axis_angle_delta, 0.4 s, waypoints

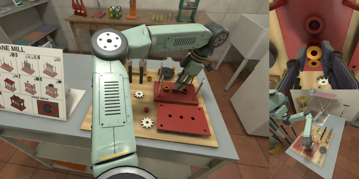R 647 -298 80, 7 24 -97, -96 29 0, 27. Base. Head -10 45. Camera 236 -14 493, 70 -12 -70, -17 -99 0

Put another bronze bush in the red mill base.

position: 0.0 0.0 -0.8; rotation: -1.00 0.02 0.07 1.9; gripper: 1.8
base: 0.0 0.0 0.0
